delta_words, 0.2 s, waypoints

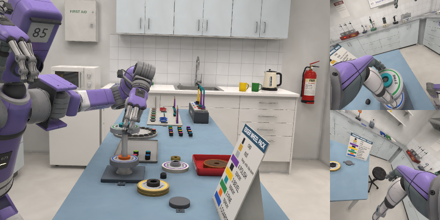R -334 64 779, 0 100 0, 88 0 -48, 96, tips 15 -12 123, 21 106 124, 4 106 125, -13 107 122. L -126 251 1145, -30 95 -8, -19 2 98, 94, tips 16 7 125, 23 -102 125, 6 -102 126, -10 -43 56. Base. Camera 427, 1 17 99, 100 -3 0

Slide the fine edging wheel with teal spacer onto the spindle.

R right 0 L down 18 close 15t502466503i499519503m500517500r500500500 B500500500
